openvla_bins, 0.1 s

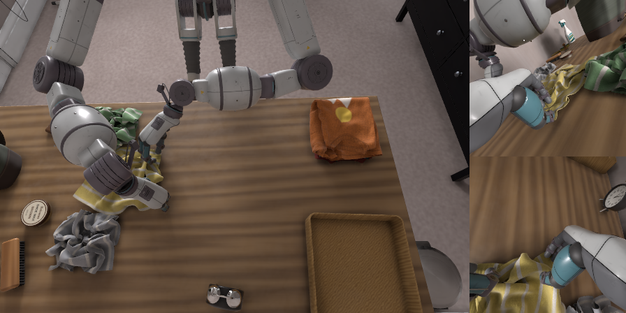R -279 126 868, -34 17 92, 81 56 19, 39, tips 21 30 153, 30 90 155, 5 90 156. L -289 -12 941, -16 65 74, 57 -55 61, 19, tips 23 -42 151, 29 -82 154, 6 -80 154. Base. Camera 1641, -6 -41 -91

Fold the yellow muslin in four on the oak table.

132 128 128 127 130 129 97 128 128 128 128 127 128 128 128 128 133 127 129 129 129 129 54 128 128 128 128 128 128 128 128 128 128 128 128
